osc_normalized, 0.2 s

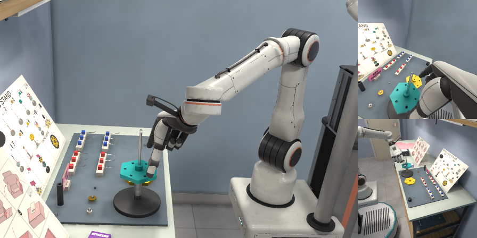R 500 138 173, 34 -1 -94, 0 -100 1, 99, tips 21 -16 175, 22 148 176, 9 61 105, -14 57 94, -30 55 85. Base. Camera 543 1111 721, -11 -91 -40, -99 8 9

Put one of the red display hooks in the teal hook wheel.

[-0.027, -0.057, -0.002, -0.001, 0.014, 0.000, -0.22, 0.000, 0.068, 0.007, 0.000, -0.090, 0.008, 0.000, 0.000, 0.000, 0.000, 0.000, 0.000, 0.000, 0.000, 0.000, 0.000, 0.000, 0.000]
